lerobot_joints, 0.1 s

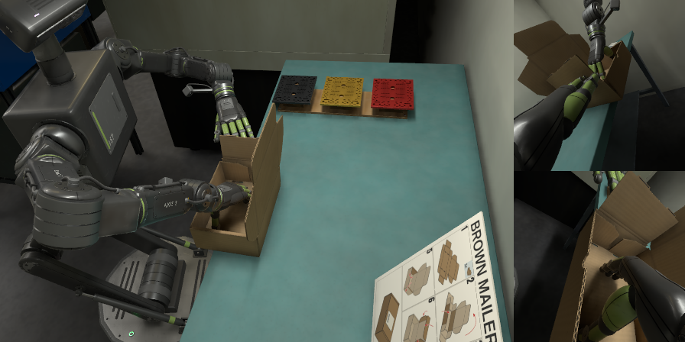R joints -56 131 30 126 82 -13 9, 383 -148 865, 2 2 -100, 46 89 3, 96, tips 16 -11 122, 21 106 124, 4 106 126, -13 107 122, -28 105 102. L joints 28 53 -36 126 86 -51 -27, 372 87 896, 11 -36 -93, -26 89 -38, 30, tips 55 -104 74, 26 -144 96, 4 -153 102, -18 -145 97, -40 -121 88. Torso joints 374. Base. Camera 579 -836 1690, -11 71 -69, 99 5 -11
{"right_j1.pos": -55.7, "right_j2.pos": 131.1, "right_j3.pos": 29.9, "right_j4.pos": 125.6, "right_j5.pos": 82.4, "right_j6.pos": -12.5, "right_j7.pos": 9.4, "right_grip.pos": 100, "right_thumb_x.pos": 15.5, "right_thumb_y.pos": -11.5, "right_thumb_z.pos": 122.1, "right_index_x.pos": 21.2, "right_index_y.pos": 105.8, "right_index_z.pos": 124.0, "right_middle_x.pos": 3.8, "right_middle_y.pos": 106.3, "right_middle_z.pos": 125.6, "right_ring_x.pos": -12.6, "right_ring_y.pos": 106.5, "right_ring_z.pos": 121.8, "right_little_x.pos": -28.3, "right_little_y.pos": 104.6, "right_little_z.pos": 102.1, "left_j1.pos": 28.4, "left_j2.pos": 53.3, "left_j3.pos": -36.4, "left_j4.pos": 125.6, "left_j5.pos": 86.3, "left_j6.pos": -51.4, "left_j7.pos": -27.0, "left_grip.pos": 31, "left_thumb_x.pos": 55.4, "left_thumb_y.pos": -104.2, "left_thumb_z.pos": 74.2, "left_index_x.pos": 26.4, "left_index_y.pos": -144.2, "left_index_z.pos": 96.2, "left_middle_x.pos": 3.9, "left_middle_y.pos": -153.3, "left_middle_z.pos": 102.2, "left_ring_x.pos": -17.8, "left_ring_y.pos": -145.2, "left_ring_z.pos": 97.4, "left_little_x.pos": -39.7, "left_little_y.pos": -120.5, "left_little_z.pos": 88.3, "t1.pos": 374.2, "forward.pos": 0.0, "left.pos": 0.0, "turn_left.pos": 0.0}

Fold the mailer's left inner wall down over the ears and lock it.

{"right_j1.pos": -56.7, "right_j2.pos": 131.6, "right_j3.pos": 29.6, "right_j4.pos": 125.1, "right_j5.pos": 82.1, "right_j6.pos": -13.1, "right_j7.pos": 9.9, "right_grip.pos": 91, "right_thumb_x.pos": 19.8, "right_thumb_y.pos": -8.4, "right_thumb_z.pos": 123.0, "right_index_x.pos": 21.3, "right_index_y.pos": 105.7, "right_index_z.pos": 124.0, "right_middle_x.pos": 3.8, "right_middle_y.pos": 95.3, "right_middle_z.pos": 126.6, "right_ring_x.pos": -12.5, "right_ring_y.pos": 107.4, "right_ring_z.pos": 121.1, "right_little_x.pos": -27.7, "right_little_y.pos": 104.7, "right_little_z.pos": 102.2, "left_j1.pos": 31.2, "left_j2.pos": 51.5, "left_j3.pos": -37.7, "left_j4.pos": 126.3, "left_j5.pos": 84.4, "left_j6.pos": -53.7, "left_j7.pos": -23.6, "left_grip.pos": 31, "left_thumb_x.pos": 55.4, "left_thumb_y.pos": -104.5, "left_thumb_z.pos": 74.4, "left_index_x.pos": 26.7, "left_index_y.pos": -144.9, "left_index_z.pos": 95.3, "left_middle_x.pos": 4.1, "left_middle_y.pos": -154.1, "left_middle_z.pos": 101.6, "left_ring_x.pos": -17.8, "left_ring_y.pos": -145.2, "left_ring_z.pos": 97.4, "left_little_x.pos": -40.3, "left_little_y.pos": -122.9, "left_little_z.pos": 84.9, "t1.pos": 373.8, "forward.pos": 0.0, "left.pos": -0.1, "turn_left.pos": 0.0}
